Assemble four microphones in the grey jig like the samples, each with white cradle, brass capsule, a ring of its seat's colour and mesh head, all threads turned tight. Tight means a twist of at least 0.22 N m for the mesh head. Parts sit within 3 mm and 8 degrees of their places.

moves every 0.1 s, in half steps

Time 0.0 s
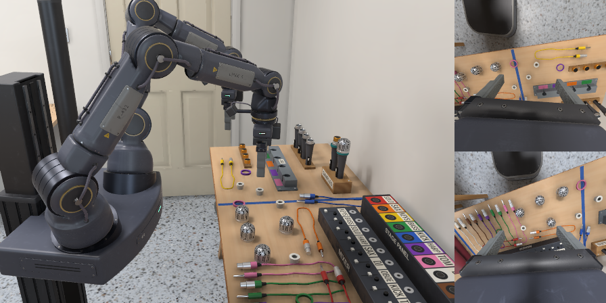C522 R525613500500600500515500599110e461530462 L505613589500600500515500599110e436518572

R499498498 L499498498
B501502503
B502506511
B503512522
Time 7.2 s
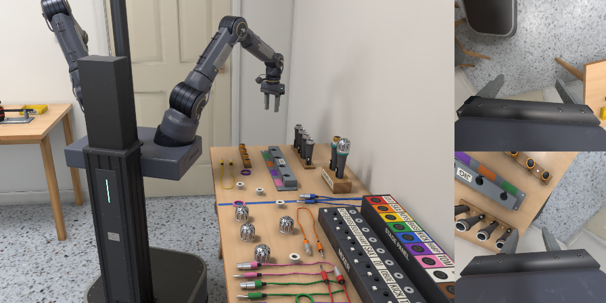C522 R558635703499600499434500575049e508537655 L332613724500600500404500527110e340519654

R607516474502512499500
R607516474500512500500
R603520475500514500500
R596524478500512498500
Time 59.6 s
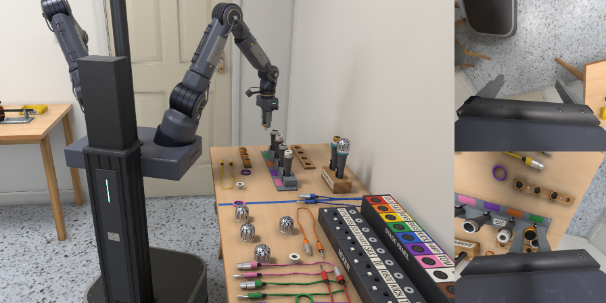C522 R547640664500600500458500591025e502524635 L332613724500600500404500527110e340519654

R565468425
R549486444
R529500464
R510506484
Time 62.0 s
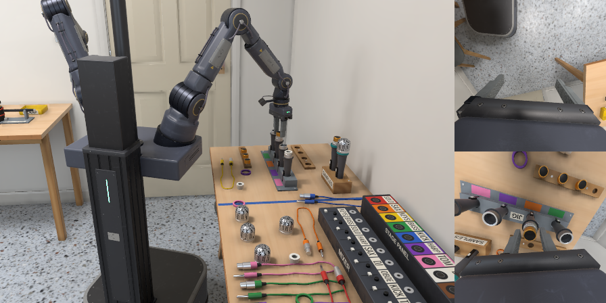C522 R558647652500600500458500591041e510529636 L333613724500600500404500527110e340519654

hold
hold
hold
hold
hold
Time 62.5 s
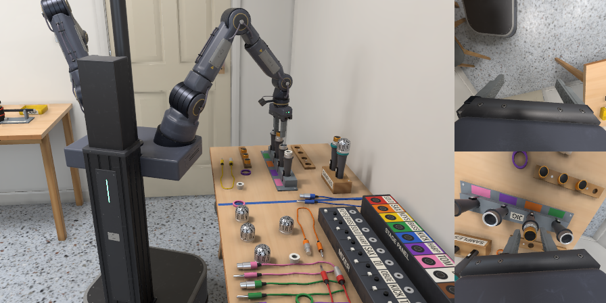C522 R558647652500600500458500591041e510529635 L333612724500600500404500527110e340519654

hold
hold
R500484500
R498468500
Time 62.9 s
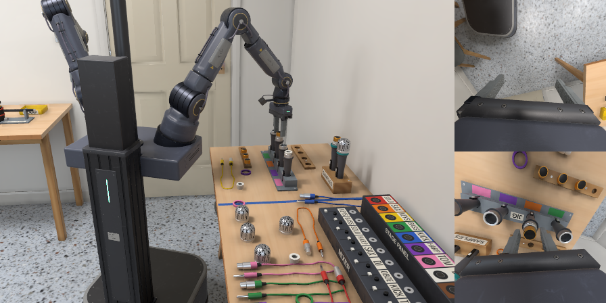C522 R558645652500600500458500591041e509528635 L333612724500600500404500527110e340519654

R493442502
R486430509
R463462526
R441510541
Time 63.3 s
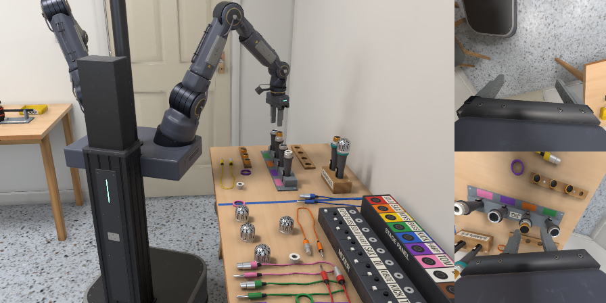C522 R553636656500600500458500591041e503523630 L332612723500600500404500527110e340518654

R430544553e489504538
R432556553
R432558550
R432560550
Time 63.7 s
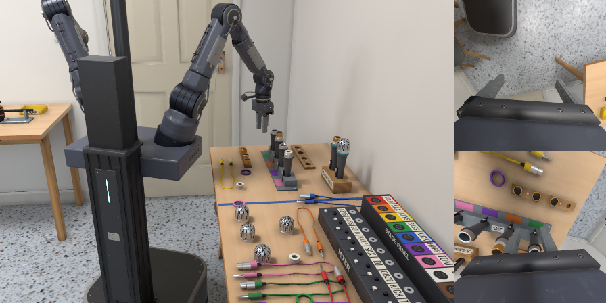C522 R539647667500600499458501591041e501525639 L333613724500600500404500527110e340519654

R432558550
R433560548
R438560545
R447556539
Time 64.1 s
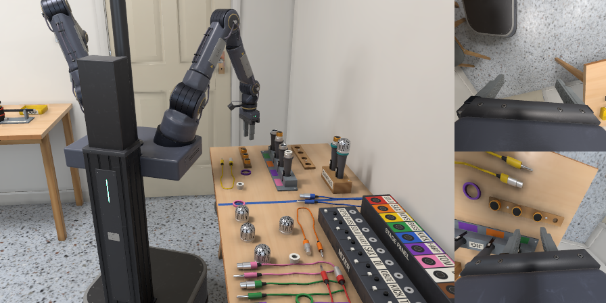C522 R526660677500600499458501591041e500530652 L332613724500600500404500527110e340519654

R463546526
R480534514
R493518502
hold
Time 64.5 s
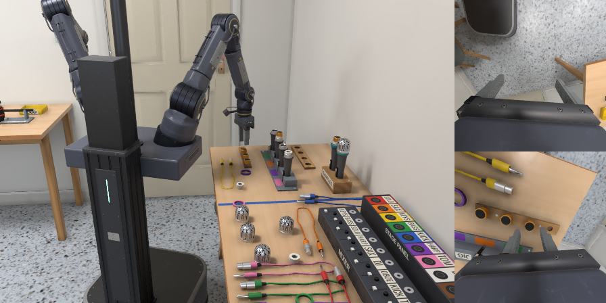C522 R522666680500600500458501591041e500535659 L332613724500600500404500527110e340519654

hold
hold
hold
R500508498
R501520496
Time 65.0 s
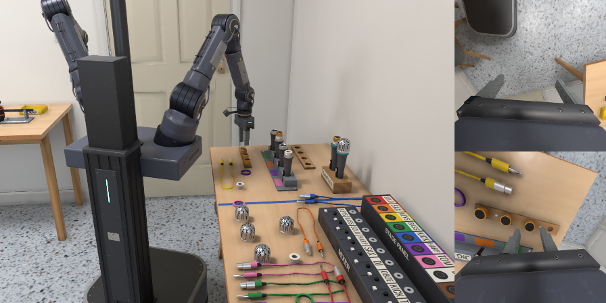C522 R522667680500600500458500591041e501535660 L332613724500600500404500527110e340519654

R501536496
R501546496
R500542498
R500526498
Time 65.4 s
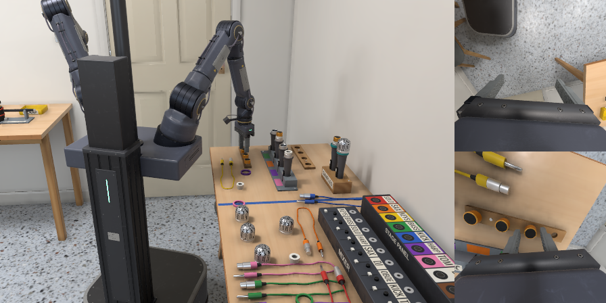C522 R522676679500600500458500591041e505542664 L333613724500600500404500527110e340519654

R500512498
R500504498
hold
R498498500500500500473
hold
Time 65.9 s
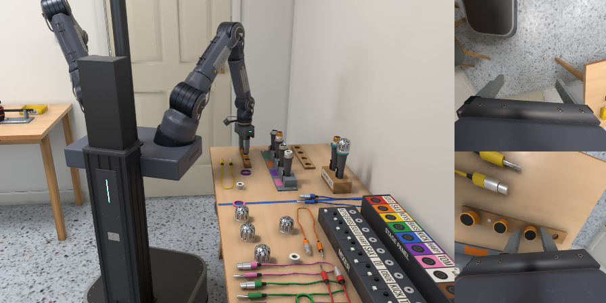C522 R522677680500600500458500591041e506543665 L332613724500600500404500527110e340519654

hold
hold
hold
hold
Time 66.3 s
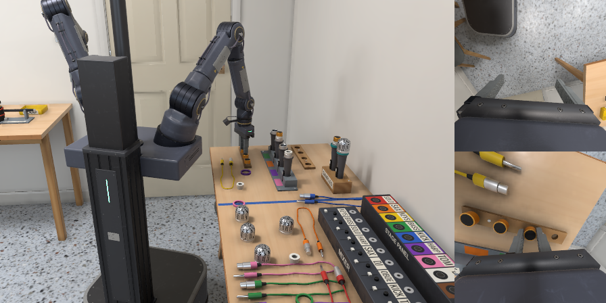C522 R522677680500600500458500591025e506543665 L332613724500600500404500527110e340519654

hold
hold
R500482498
R501462496
R504434491
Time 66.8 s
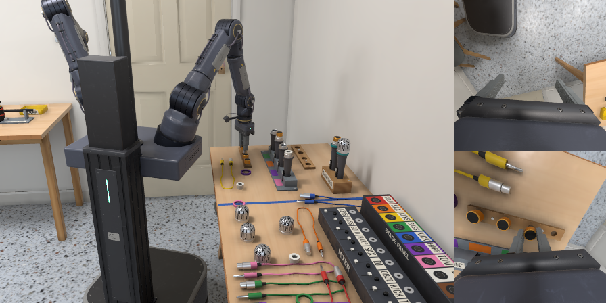C522 R522672679500600500458500591025e504540663 L332613724500600500404500527110e340519654

R511412482
R520408460
R532418438
R544438418
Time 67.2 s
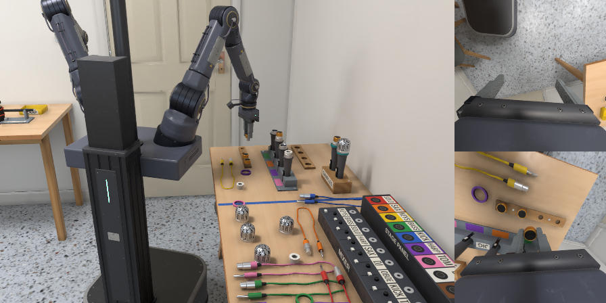C522 R527654670500600500458500591025e499527648 L332613724500600500404500527110e340519654

R551454407
R552466404
R553468402500500500500
R553470400
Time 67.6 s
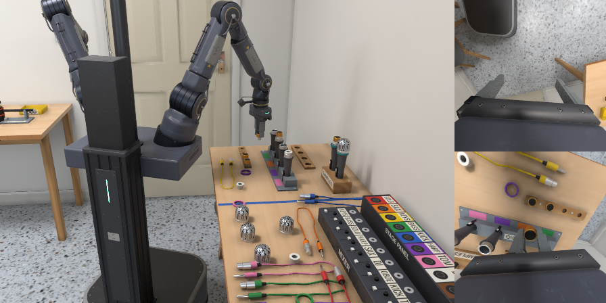C522 R538647650500600500458500591025e501523631 L333613724500600500404500527110e340519654

R552470404
R555468402
R553468402
R553468402
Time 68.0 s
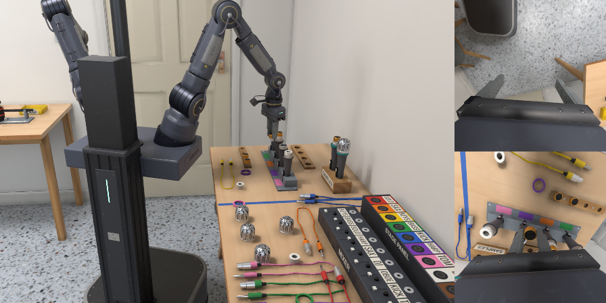C522 R549640630500600500458500591025e501521620 L333613724500600500404500527110e340519654

R553470402
R552474404
R546480410
R535494430
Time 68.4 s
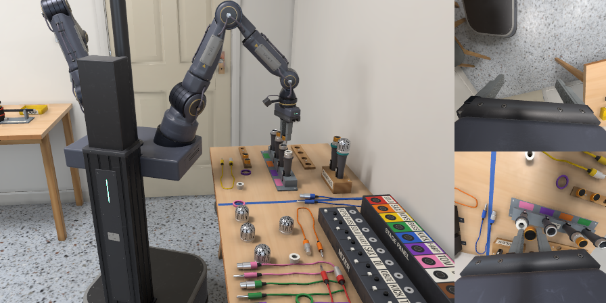C522 R560635611500600500458500591025e503522617 L333612724500600500404500527110e340519654

R521506458
R508508483
hold
R500500500
hold
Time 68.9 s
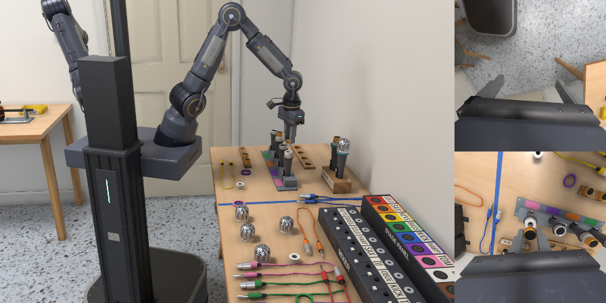C522 R562637607500600500458500591025e507524618 L333612724500600500404500527110e340519654

hold
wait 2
R499510498
R498524500
R498536500
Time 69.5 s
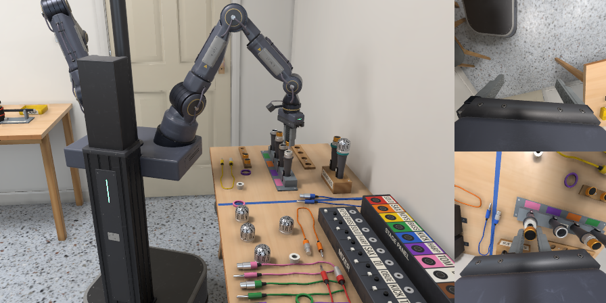C522 R562640608500600500458500591025e508525619 L333612724500600500404500527110e340519654

R498536500
R499530498
R499520498
R499512498
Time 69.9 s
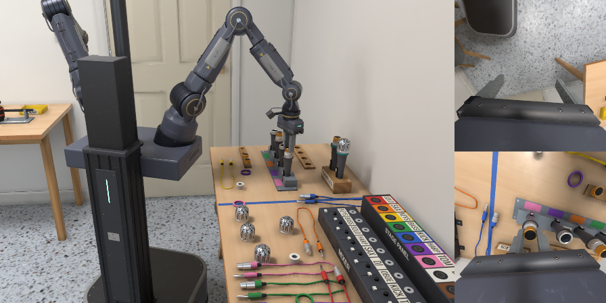C522 R561646607500600500458500591025e513528621 L333612724500600500404500527110e340519654

hold
hold
hold
R498502500500500500516
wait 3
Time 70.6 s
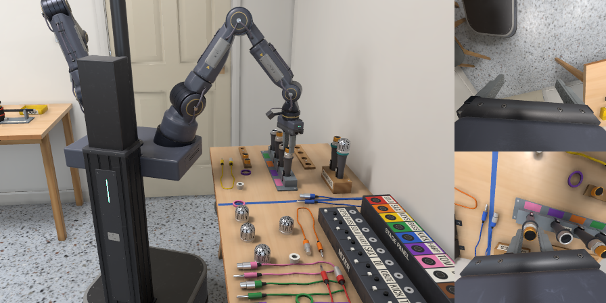C522 R561646607500600500458500591038e513528621 L333613724500600500404500527110e340519654

R500498500
hold
hold
hold
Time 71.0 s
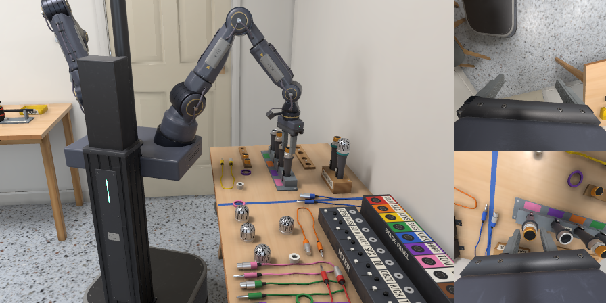C522 R561646607500600500458500591041e513528621 L333612724500600500404500527110e340519654

R499486498500502500517
R497470497500506500500
R481456483500514500500
R462456468500520500500
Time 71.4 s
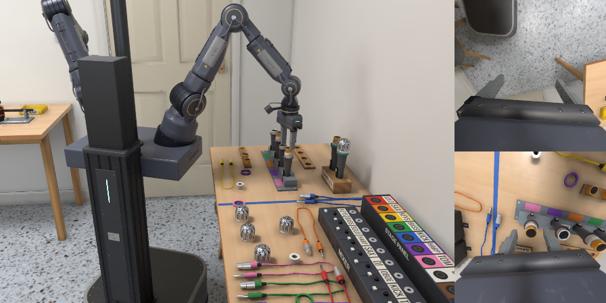C522 R559640605500600500464500593058e509525619 L333612724500600500404500527110e340519654

R444486451500524500500
R434524443500526500500
R430546440500528500500
R430550440500528500500
